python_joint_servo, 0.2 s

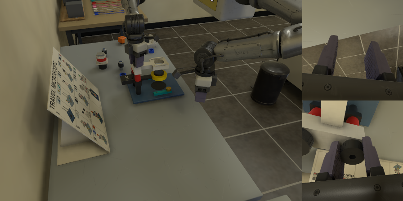R joints 77 -6 -94 76 78 -85 -122, 472 151 191, 0 0 -100, -41 91 0, 31. L joints 77 91 -110 134 66 -67 21, 280 410 159, 0 0 -100, -45 -89 0, 44. Torso joints 389. Base. Camera 645 1016 694, -21 -74 -64, -96 27 -1
right.servo_j([1.342, -0.102, -1.634, 1.323, 1.358, -1.479, -2.126])
right.gripper.move(0.031)
left.servo_j([1.348, 1.586, -1.919, 2.336, 1.155, -1.164, 0.363])
left.gripper.move(0.044)
torso.move(0.389)
base.move(0.000, 0.000, 0.000)

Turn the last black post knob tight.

right.servo_j([1.322, -0.101, -1.608, 1.322, 1.333, -1.502, -1.780])
right.gripper.move(0.028)
